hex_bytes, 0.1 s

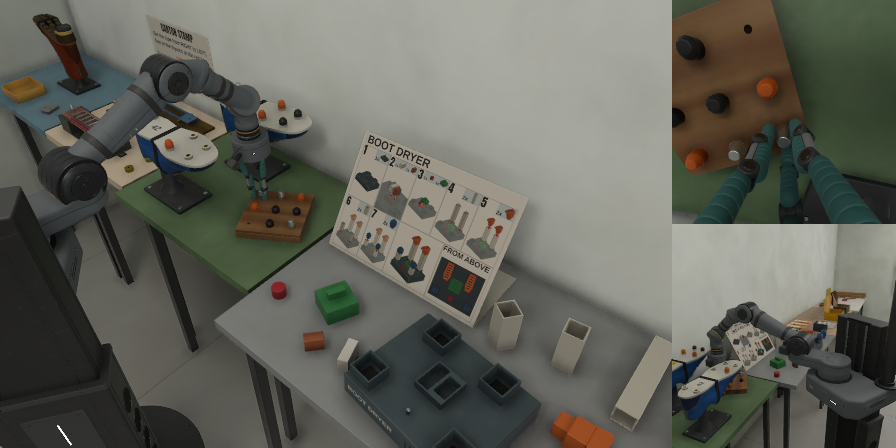R -257 948 1276, 2 100 3, -97 3 -25, 22. Base. Camera 992, -3 65 76, 100 4 0

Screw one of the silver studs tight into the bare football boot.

7FE8007B4800800800DC2800800800
